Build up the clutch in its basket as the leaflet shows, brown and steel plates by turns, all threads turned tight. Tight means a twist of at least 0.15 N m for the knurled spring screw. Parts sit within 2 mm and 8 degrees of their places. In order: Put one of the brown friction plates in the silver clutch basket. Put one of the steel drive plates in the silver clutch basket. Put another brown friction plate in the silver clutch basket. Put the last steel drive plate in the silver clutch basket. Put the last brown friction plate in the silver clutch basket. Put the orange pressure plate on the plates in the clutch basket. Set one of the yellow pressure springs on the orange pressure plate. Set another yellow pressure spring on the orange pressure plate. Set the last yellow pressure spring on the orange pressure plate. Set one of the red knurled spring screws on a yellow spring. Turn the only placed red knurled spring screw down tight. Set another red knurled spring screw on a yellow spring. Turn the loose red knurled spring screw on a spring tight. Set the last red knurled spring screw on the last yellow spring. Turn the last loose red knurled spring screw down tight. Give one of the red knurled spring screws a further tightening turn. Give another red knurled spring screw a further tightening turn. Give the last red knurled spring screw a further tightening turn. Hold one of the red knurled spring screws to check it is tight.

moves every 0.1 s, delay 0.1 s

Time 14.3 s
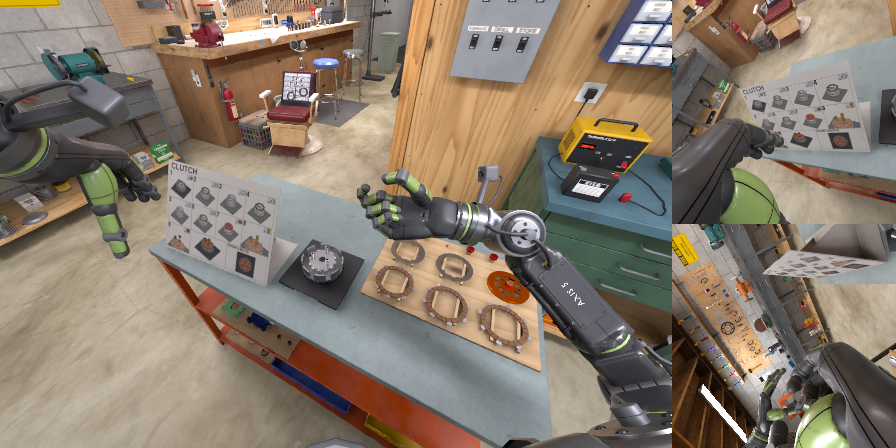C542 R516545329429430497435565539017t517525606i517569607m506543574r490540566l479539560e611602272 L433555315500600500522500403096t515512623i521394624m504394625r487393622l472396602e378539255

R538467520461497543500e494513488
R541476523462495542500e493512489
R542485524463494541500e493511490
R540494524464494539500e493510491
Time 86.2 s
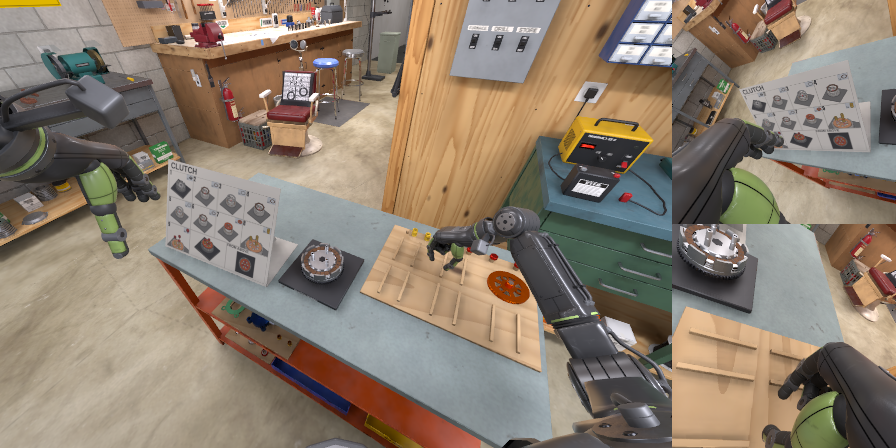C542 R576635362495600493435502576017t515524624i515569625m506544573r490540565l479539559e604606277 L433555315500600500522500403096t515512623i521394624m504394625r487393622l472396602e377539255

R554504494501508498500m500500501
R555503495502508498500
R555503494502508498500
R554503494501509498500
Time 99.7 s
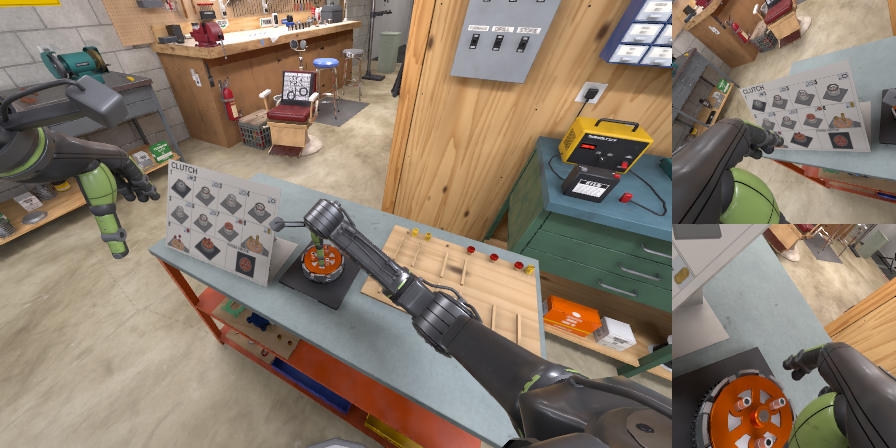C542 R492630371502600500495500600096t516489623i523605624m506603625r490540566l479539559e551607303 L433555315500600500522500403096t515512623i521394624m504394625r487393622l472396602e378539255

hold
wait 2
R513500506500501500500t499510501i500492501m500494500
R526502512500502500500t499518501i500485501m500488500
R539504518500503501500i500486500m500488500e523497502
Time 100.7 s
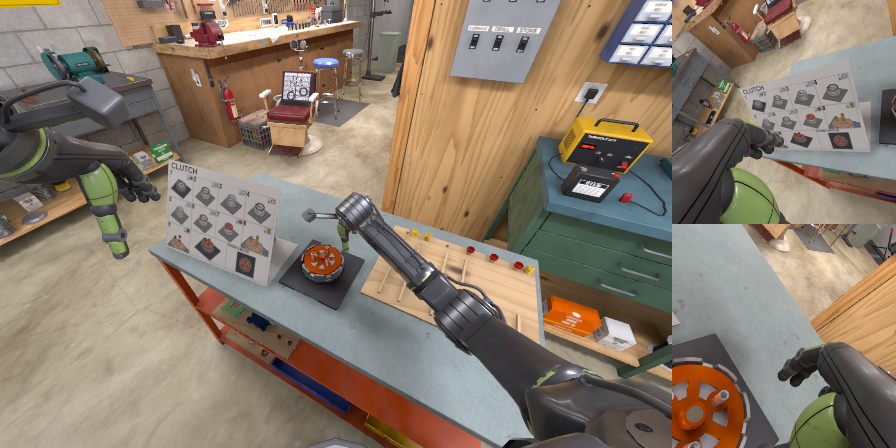C542 R512633382502600500502500600063t515510624i524586625m506589625r490540566l479539559e562606303 L433555315500600500522500403096t515512623i521394624m504394625r487393622l472396602e378539255

R549505523500504500500t500510500i500488500m501488500
R549505523500505500500t500501500i500495500m501488500
R548504524501505500500t500501500i500495500m500493500
R548505523501504500500t500502500i500497500m500495500
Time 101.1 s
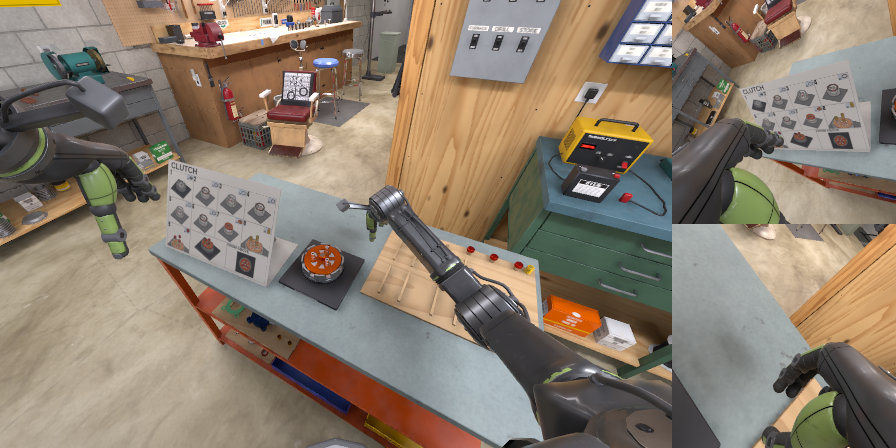C542 R532635392501600499508500600034t515523624i524571625m507574625r490540566l479539559e571604304 L433555315500600500522500403096t515512623i521394624m504394625r487393622l472396602e378539255

R549505523500504500500m500497500
R548504523500504500500t500501500i500499500m500498500
R548505523501504500500t501505499i500496499m500496499r500501499l500501499
R546506522501504500500t500502500i500498500m500499500r499500500l500501500
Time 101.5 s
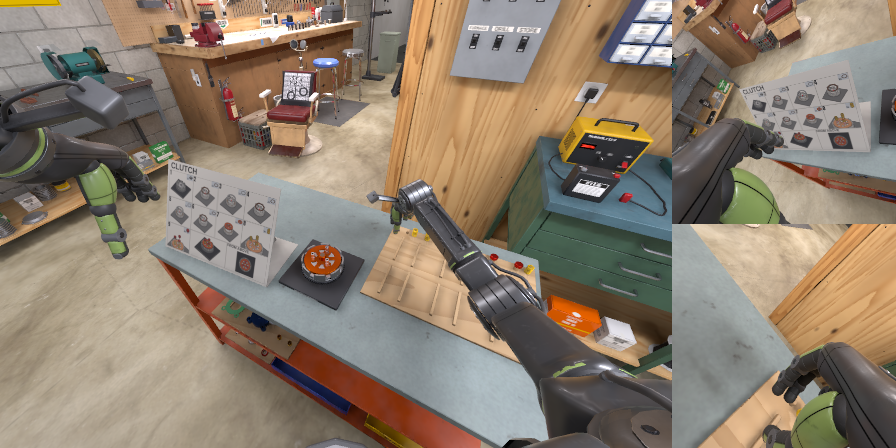C542 R553637403501600499515501599029t515525624i524569625m507569625r490540566l479539559e575599307 L433555315500600500522500403096t515512623i521394624m504394625r487393622l472396602e378539255

R542508520500504500500t501506499i500497499m500497499r500500499l500500499
R528512513500504500500t500498501i500502501m500501501r500500501l500500501
R513515505
R503510500501501499500l500500501
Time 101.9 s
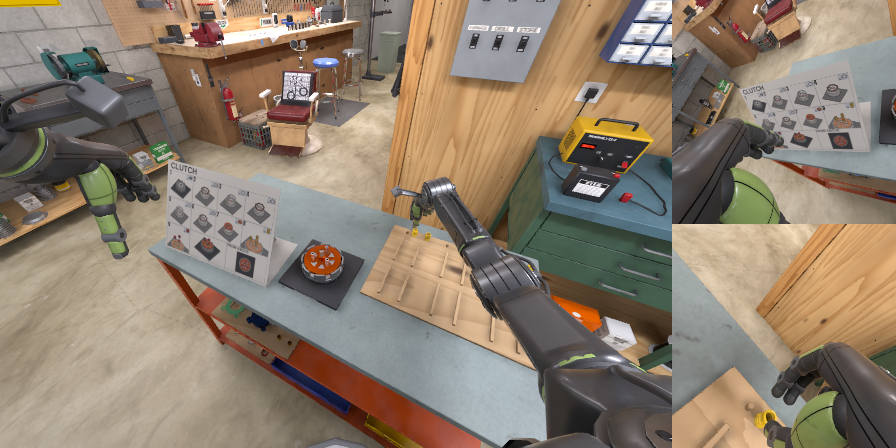C542 R570641412500600499521501598023t515529624i524566625m506567625r490540565l479539559e574592311 L433555315500600500522500403096t515512623i521394624m504394625r487393622l472396602e377539254

R500503499i500501500m500501500
hold
hold
R500498498
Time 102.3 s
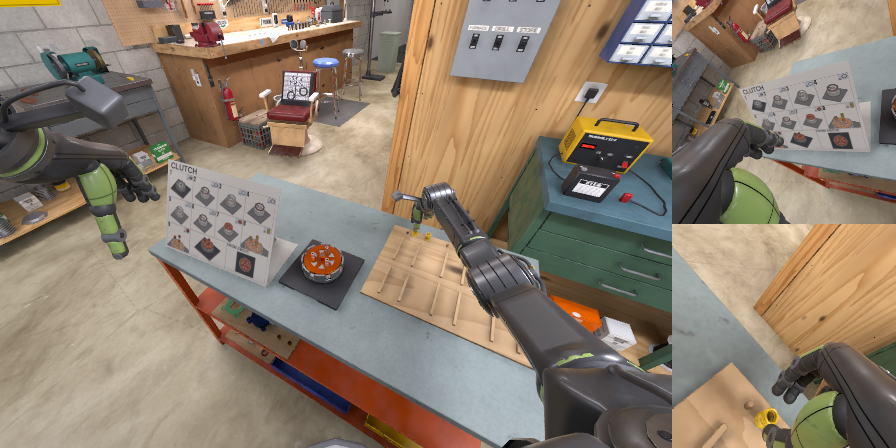C542 R571644412501600500522500598028t515525625i524568626m506568625r490540566l479539560e573592312 L433555315500600500522500403096t515512623i521394624m504394625r487393622l472396602e378539255

hold
R501502498
R502509498
R502513498
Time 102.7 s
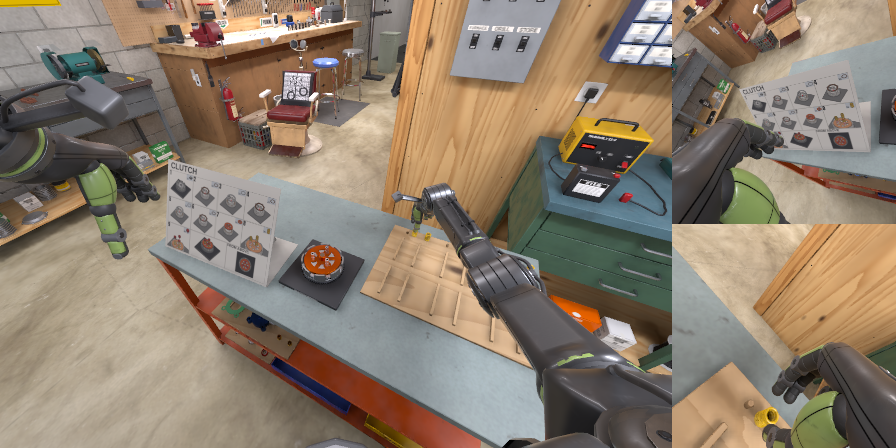C542 R572645412501600500522500598028t515525625i524569626m506568625r490540566l479539560e573592312 L433555315500600500522500403096t515512623i521394624m504394625r487393622l472396602e378539255

R501512498
R500508498
hold
hold
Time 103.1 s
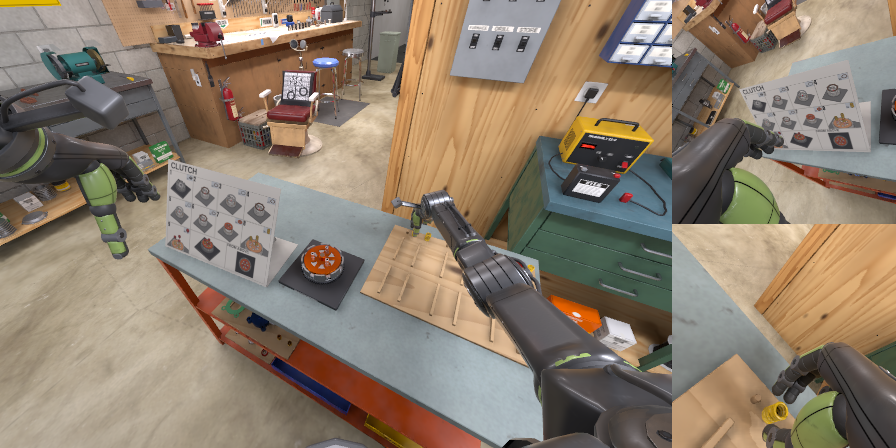C542 R572650412501600500522500598028t515525625i524569626m506568625r490540566l479539560e572592312 L433555315500600500522500403096t515512623i521394624m504394625r487393622l472396602e378539254

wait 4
R499498498
hold
hold
hold
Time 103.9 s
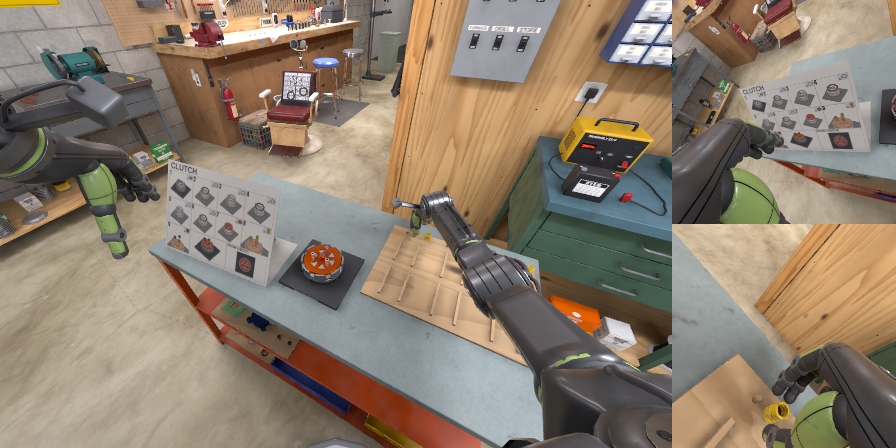C542 R572650412501600500522500598028t515525625i524569626m506568625r490540566l479539560e572592312 L433555315500600500522500403096t515512623i521394624m504394625r487393622l472396602e378539255

Rt500506500i500494500m500495500
hold
Rt500506500i500494500m500495500
Rt500506500i500494500m500494500
Rt500505500i500494500m500495500
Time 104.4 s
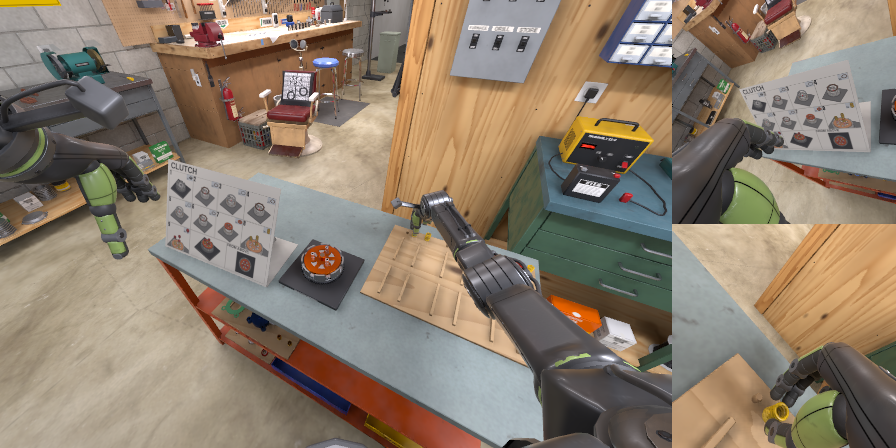C542 R572650412501600500522500598017t515531625i524562626m506563626r490540566l479539560e572592312 L433555315500600500522500403096t515512623i521394624m504394625r487393622l472396602e378539255

Rt500505500i500494500m500494500
Rt500500499i500494499m500500499
Ri500493499
Rt500508498i500498499m500496498
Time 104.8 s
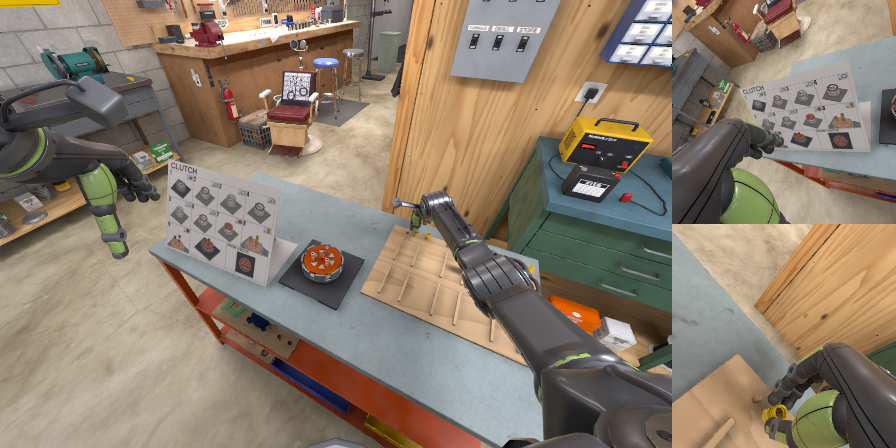C542 R572650412501600500522500598012t515532625i524556626m507561626r490540566l479539560e572592312 L433555315500600500522500403096t515512623i521394624m504394625r487393622l472396602e378539255

Rt501513497i499498499m499493498r500500498l500500498
Rt501513497i499500499r500500497l501500497
Rt500511497m499492497
R500493498i499498499r500500497l501501497
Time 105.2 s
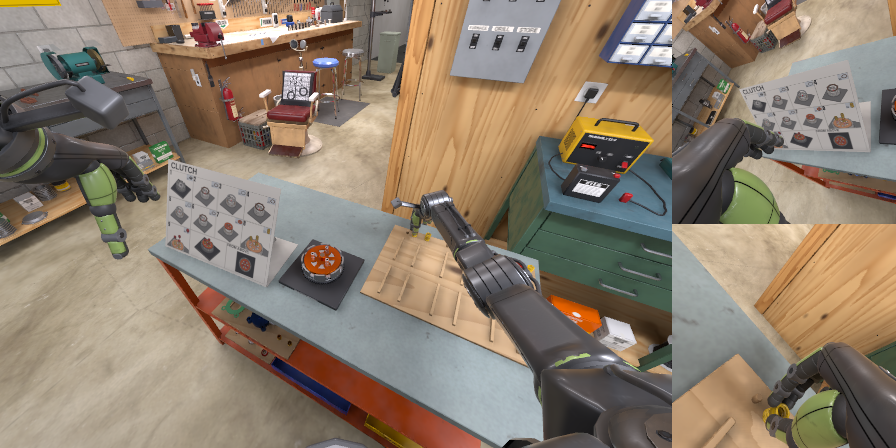C542 R572650412501600500522500598008t516535625i524555625m506561626r490540564l479539558e572592312 L433555315500600500522500403096t515512623i521394624m504394625r487393622l472396602e378539255

R501484498r500500497
R501475499l500500498
R501472499m500491497r500500497l500500498
R500468499500502501500i500497499l500500498
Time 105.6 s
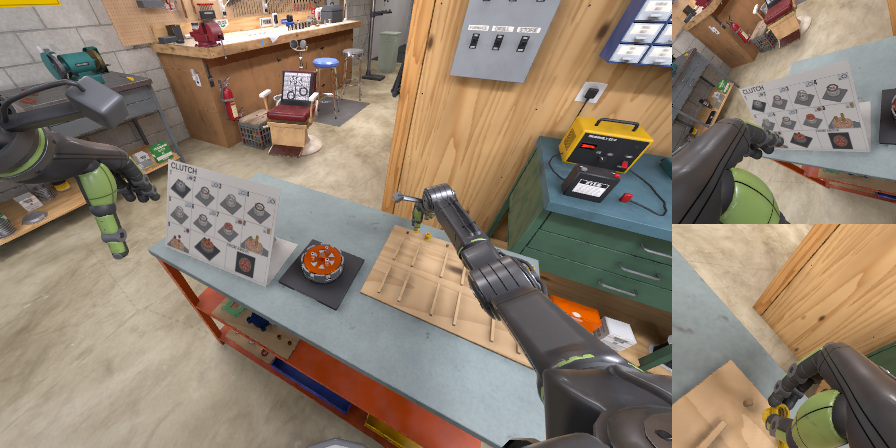C542 R572643412501600500522500598008t516535625i523555625m506561626r490540561l479540555e574592311 L433555315500600500522500403096t515512623i521394624m504394625r487393622l472396602e378539254

R500463500500504501500r500501497l500501498
R492463496500506500500t499511497l500501498e504492503
R476470489500508500500m500491496
R462481482500509500500r499501498l500501498
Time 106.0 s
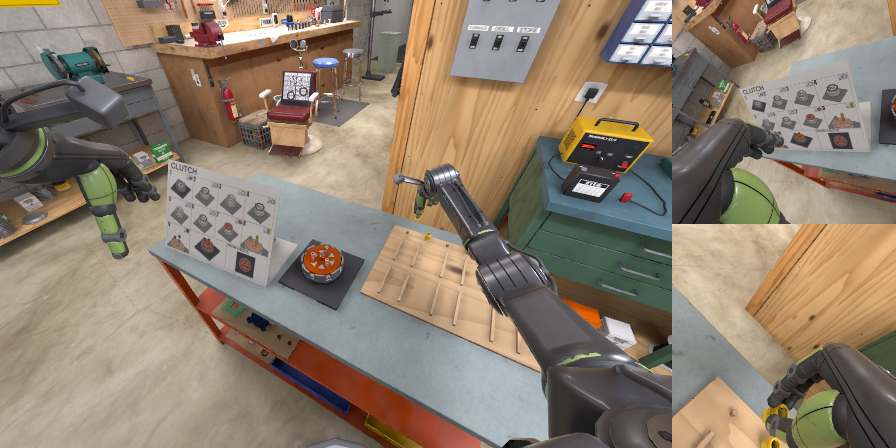C542 R569629410500600500528500596008t516535625i524554625m506561626r491541558l479541552e577590311 L433555315500600500522500403096t515512623i521394624m504394625r487393622l472396602e377539254

R454491479500509500500t499513496m500490496
R449497477500509500500r499501499
R448499477500508500500r500502499
R449499477500508500500m499491496
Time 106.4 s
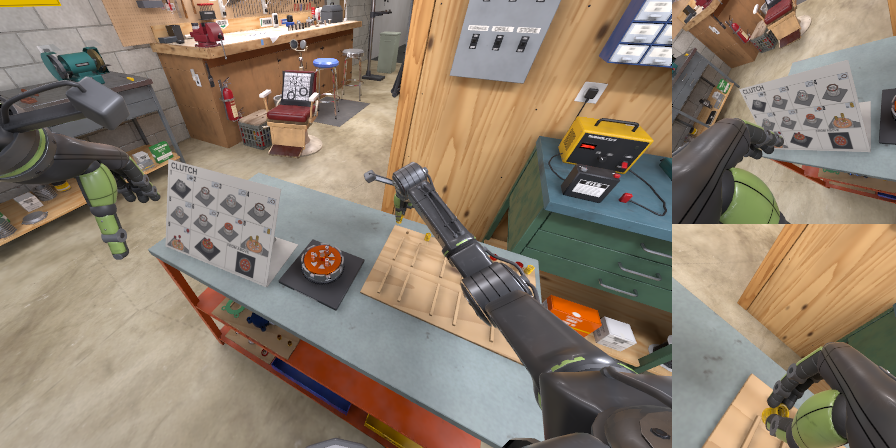C542 R549626402500600501541499591007t516535625i524554625m507561626r490542556l478542551e572595310 L433555315500600500522500403096t515512623i521394624m504394625r487393622l472396602e378539255

R450499476499508500500
R450499476499508501500e470503502
R449499477500508501500t499512496m500490496
R450498477500509500500
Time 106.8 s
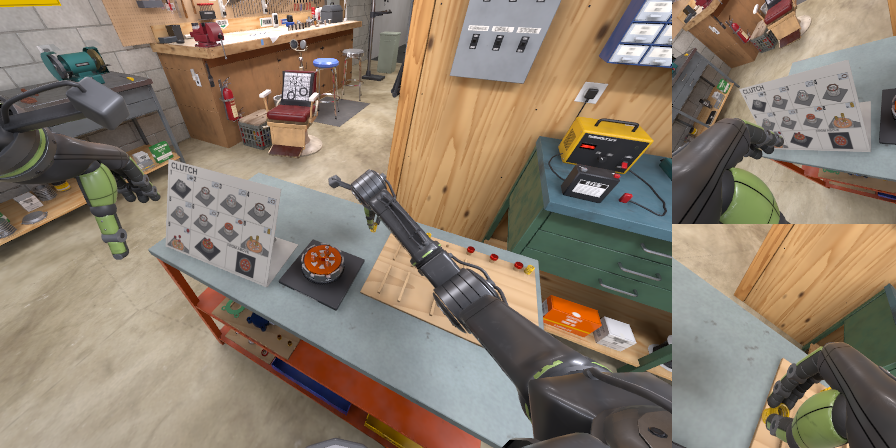C542 R528627392500600500552500586007t516536625i524554625m506561626r490543555l478542551e560599309 L433555315500600500522500403096t515512623i521394624m504394625r487393622l472396602e378539255

R450499477499509500500
R450499477499508500500
R451499477500508500500
R458500480500507500500e467492499
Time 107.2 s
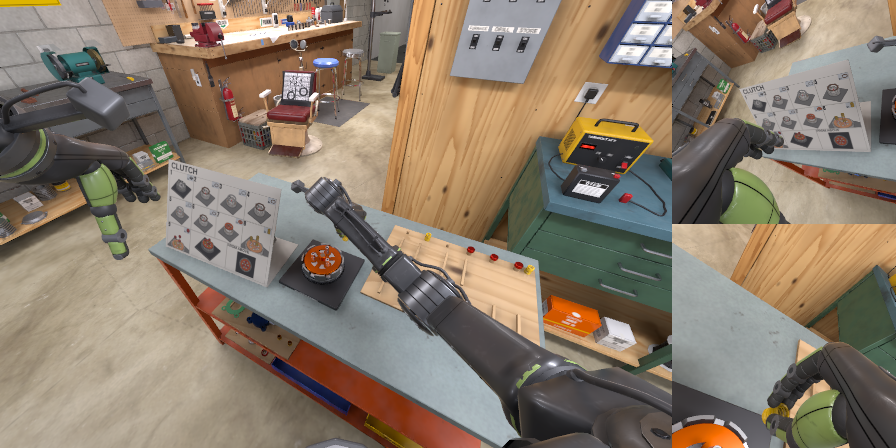C542 R506627382500600500562500578007t516536625i524554625m506561627r490543555l478542551e544599308 L433556315500600500522500403096t515512623i521394624m504394625r487393622l472396602e378539255

R471501485500505500500e480490502
R485502492500503500500e490492502
R495501497
R500500499499500501500
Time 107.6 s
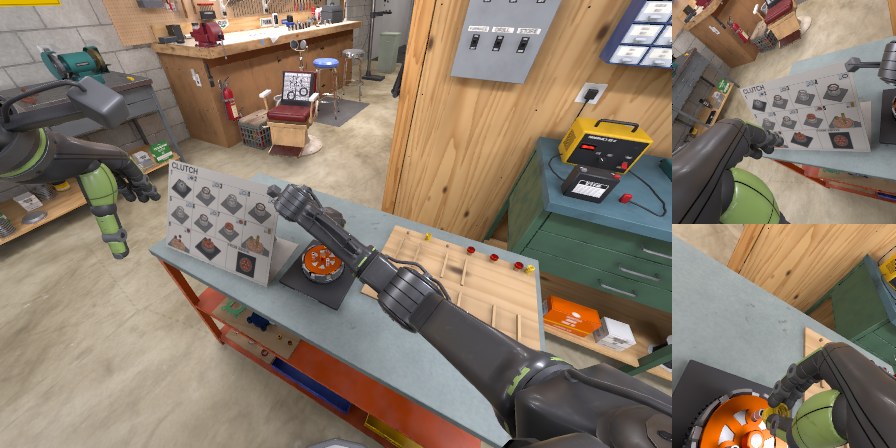C542 R495627377501600501568499573007t516536625i524554625m506561627r490543555l478542551e535597308 L433555315500600500522500403096t515512623i521394624m504394625r487393622l472396602e378539255

hold
hold
hold
hold
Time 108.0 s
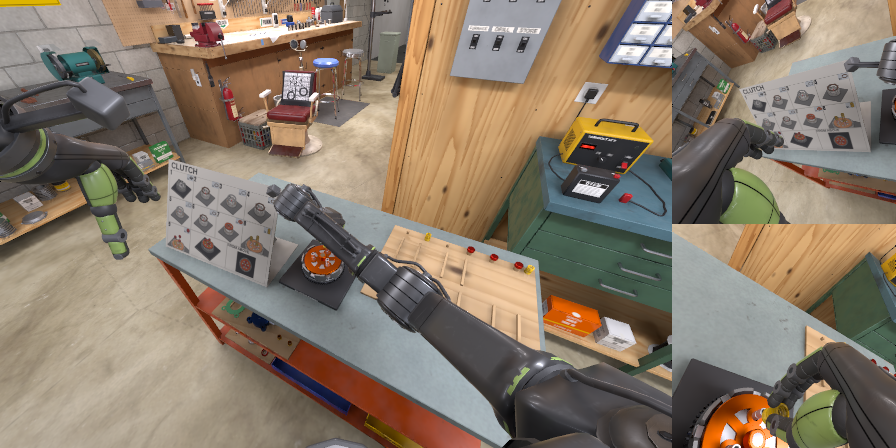C542 R495628377500600500568500574007t516536625i524554625m506561627r490543555l478542551e534596308 L433555315500600500522500403096t515512623i521394624m504394625r487393622l472396602e378539255

R502499499
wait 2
Rt498512496i499499500m500489495
hold
R502500500
R502504502
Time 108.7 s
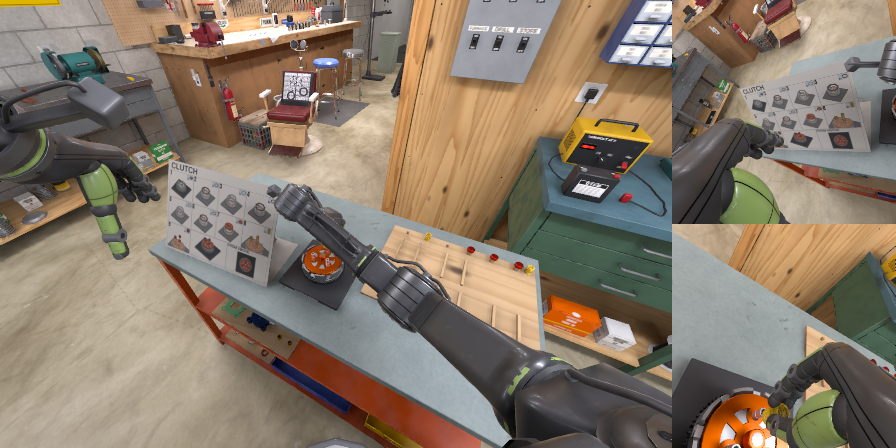C542 R495628377500600500568500574007t515535625i523554625m507561627r490543555l478542551e534596308 L433555315500600500522500403096t515512623i521394624m504394625r487393622l472396602e378539255

R502508504e500496503
R501510503e501496503
R502511501e501499502
R501513499e500502499
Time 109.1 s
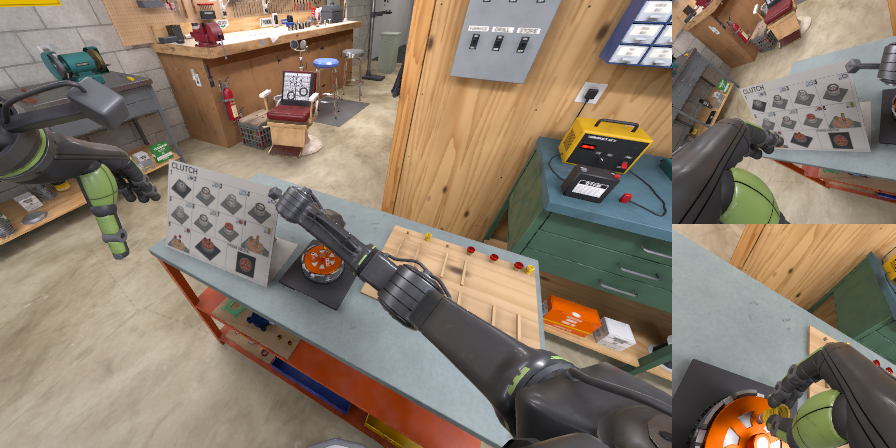C542 R495631379500600500568500574007t515535625i523554625m507561626r490543555l478542551e535596309 L433555315500600500522500403096t515512623i521394624m504394625r487393622l472396602e378539255

R501512499
R501506499
hold
hold
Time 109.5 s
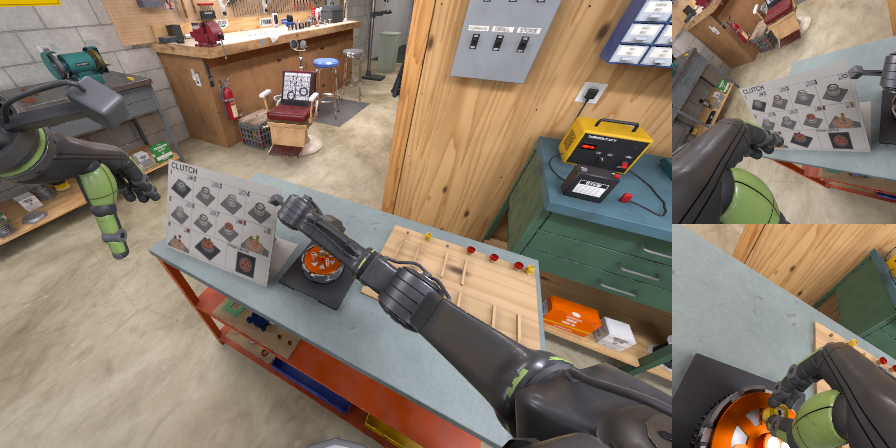C542 R495636379500600500568500574007t515535625i523554625m507561626r490543555l478542551e535596308 L433555315500600500522500403096t515512623i521394624m504394625r487393622l472396602e378539255

Rt499506498i500499500m499494498
Rt499500500i500499500m500499500
Rt500498500i500502500m500502500
Rt500496500i500505500m500504500
Rt500490500i501514501m500510499r500499502l500499501
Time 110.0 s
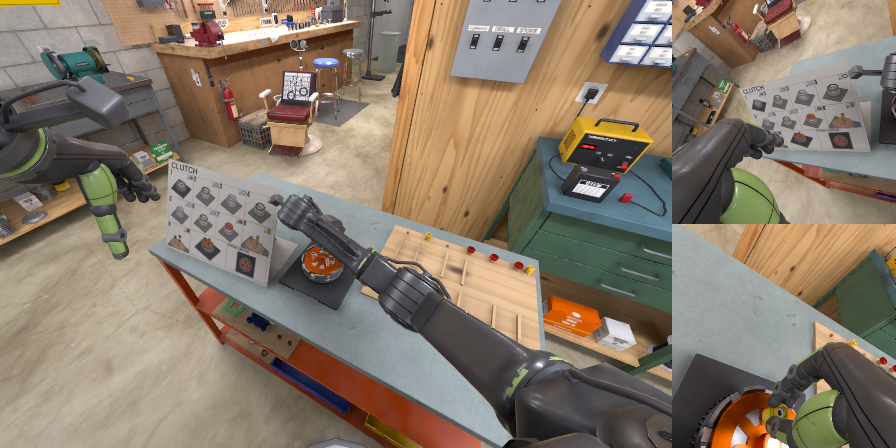C542 R495636379500600500568500574011t515533625i523555625m507563627r490543555l478542551e535597308 L433555315500600500522500403096t515512623i521394624m504394625r487393622l472396602e378539255

Ri501516500m500509499r500496503l500498505
Rt500494500i500510500m500503499r500499505l500499504
R501500499t500499499i500503499r500499504l501498504
Ri500499500m500497499r500500507l501499504
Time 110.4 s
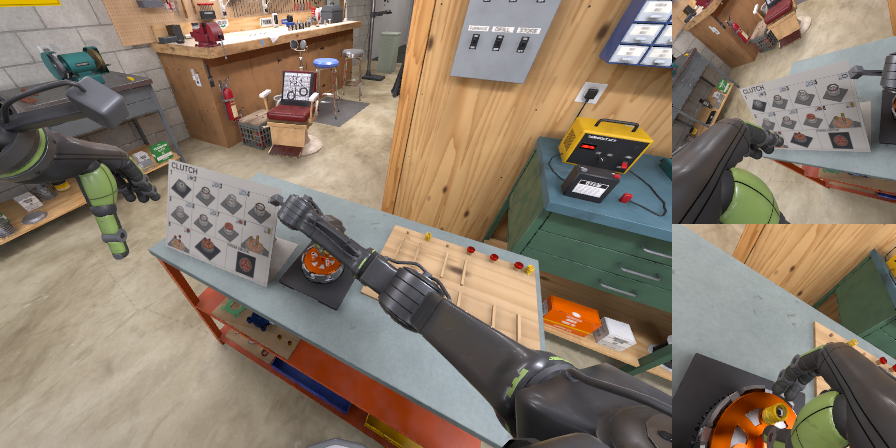C542 R495636379500600500568500574031t515525625i524569625m507571626r490541559l478540555e535597308 L433555315500600500522500403096t515512623i521394624m504394625r487393622l472396602e378539255

R501499499m500498500r500499505l501499504
R504493500501498500500r500500504
R509483502501495500500
R521482505500492500500r500500501l500500501
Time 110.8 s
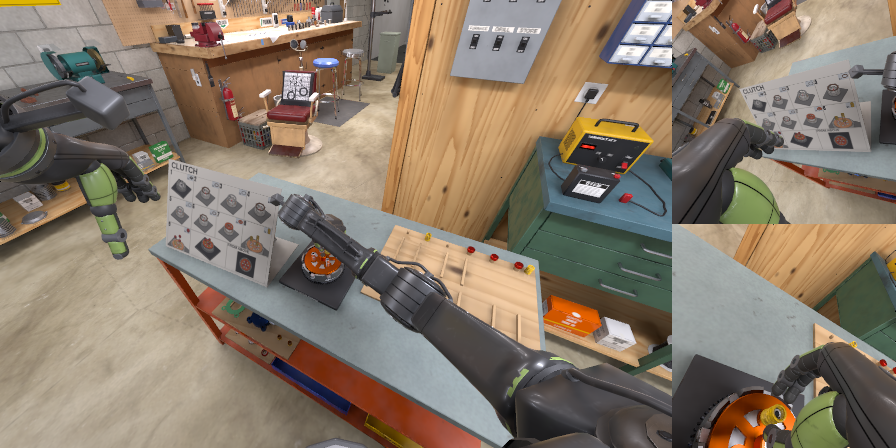C542 R496634379501600500566499575028t515525624i524568625m507568626r490540565l479539559e536597308 L433555315500600500522500403096t515512623i521394624m504394625r487393622l472396602e378539255

R536491511500490500500
R547500514500489500500
R551503515500489500500
R551504515500489500500e545502498
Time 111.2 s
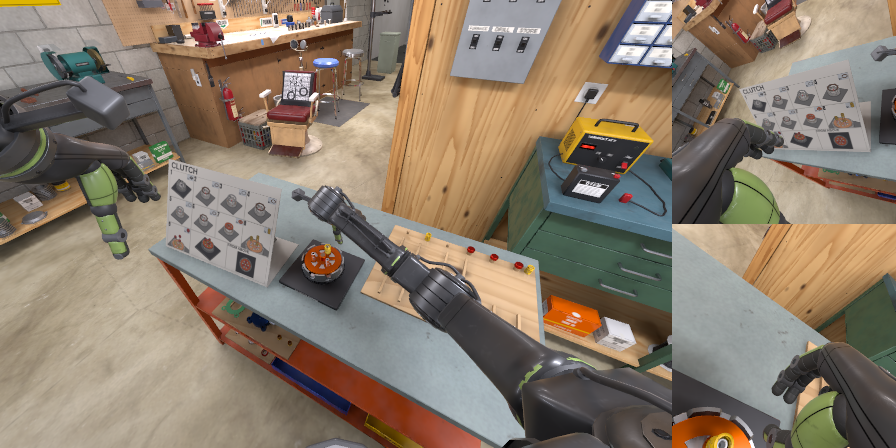C542 R511631384501600500554500584028t515525624i524568625m507568626r490540566l479539559e549599309 L433555315500600500522500403096t515512623i521394624m504394625r487393622l472396602e378539255

R550504515500488500500e544499497
R550504515500488500500e541498495
R550504514500489500500e537497494
R550505514501489500500e534496493
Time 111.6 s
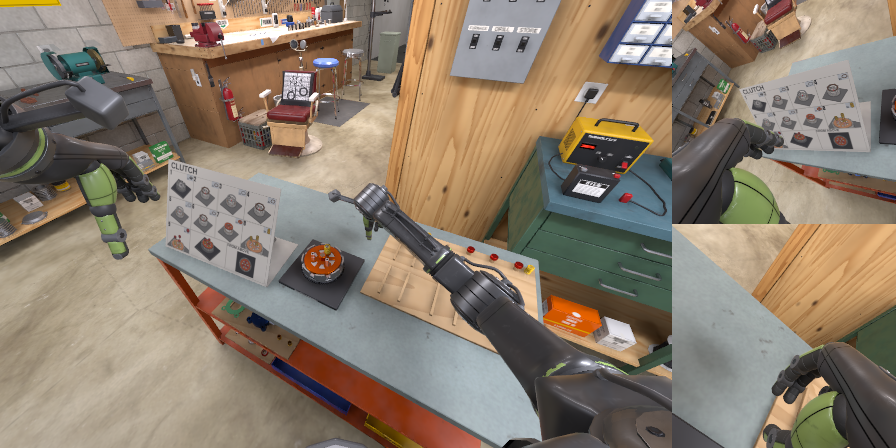C542 R533634391501600500538500592028t515525624i524568625m507568626r490540566l479539560e568599308 L433555315500600500522500403096t515512623i521394624m504394625r487393622l472396602e378539255

R550505515501489500500e531494493
R550505515500489500500
R550505514500489500500
R550504514500489500500
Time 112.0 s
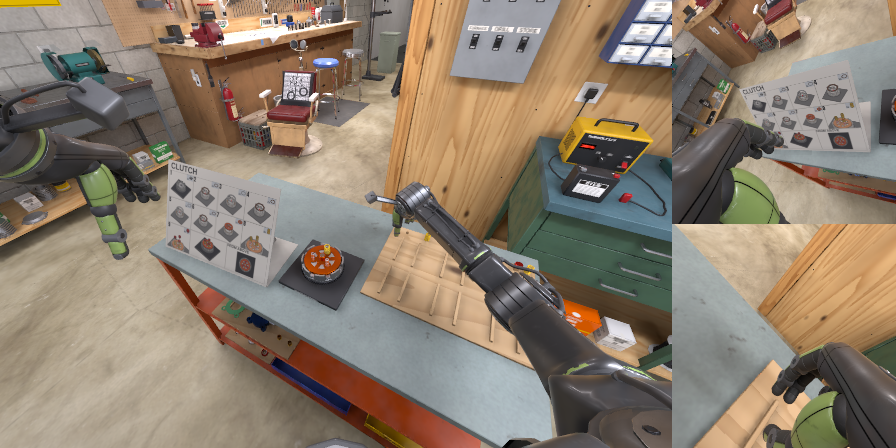C542 R554636398501600500523500597028t515525624i524568625m507568626r490540566l479539560e581597305 L433555315500600500522500403096t515512623i521394624m504394625r487393622l472396602e378539255

R550504514500489500500
R548505514501489500500
R546507513501489500500
R536510509500490500500
